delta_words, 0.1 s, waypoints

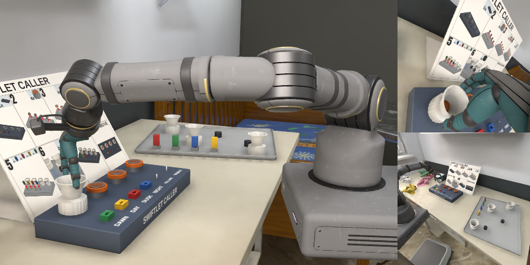R -236 284 782, 0 100 0, -43 0 90, 62, tips 13 1 105, 20 76 106, 5 75 106. Base. Camera 395, 0 24 97, 100 -1 0

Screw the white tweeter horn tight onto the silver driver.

R right 10 up 27 away 20 tipaway 0 open 8t500496499i500505499m500507499 B500500500
